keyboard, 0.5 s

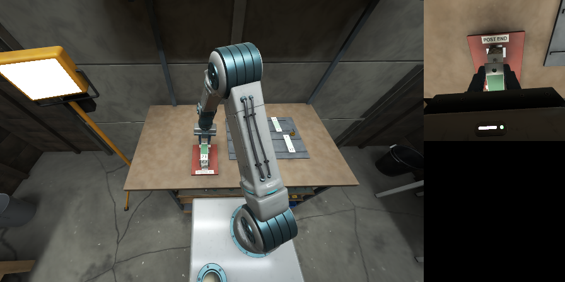R -41 684 492, -7 99 -8, 100 7 2, 35. Base. Camera 795, 0 81 59, 100 0 0

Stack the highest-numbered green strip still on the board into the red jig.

> f20 x6
